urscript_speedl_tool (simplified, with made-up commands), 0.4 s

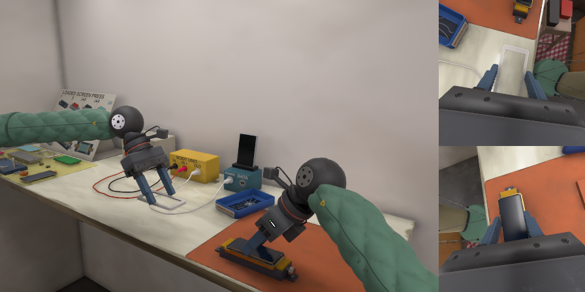R 76 389 668, -52 79 32, 59 6 80, 49. L -147 346 830, 45 83 -33, -59 0 -81, 58. Camera 1297, 0 25 97, 100 0 0

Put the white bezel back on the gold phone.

right: speedl(in_tool([-0.003, 0.000, 0.004, -0.11, 0.01, -0.09]), a=5)
right: rq_move(163)
left: speedl(in_tool([0.001, 0.000, 0.001, 0.00, 0.00, 0.00]), a=5)
left: rq_move(144)
